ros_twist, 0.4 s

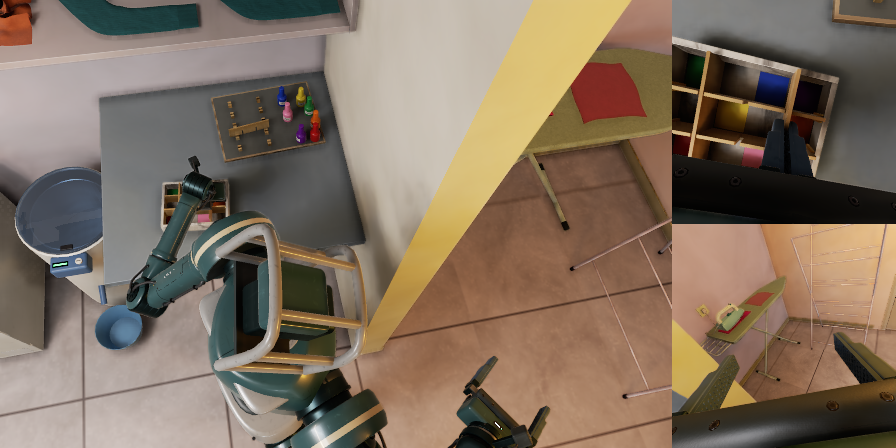R 353 -316 485, 91 24 -33, 24 -97 -5, 110. L 82 531 56, 14 28 -95, 90 -43 0, 3. Base. Camera -42 -220 1433, 27 33 -91, 85 -52 6

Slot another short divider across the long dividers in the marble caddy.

right_twist: {linear: {x: 0.000, y: 0.000, z: 0.000}, angular: {x: 0.00, y: 0.00, z: 0.00}}
right_gripper: {position: 0.110}
left_twist: {linear: {x: 0.000, y: 0.000, z: -0.014}, angular: {x: 0.00, y: 0.00, z: 0.00}}
left_gripper: {position: 0.000}
cmd_vel: {linear: {x: 0.000, y: 0.000}, angular: {z: 0.000}}
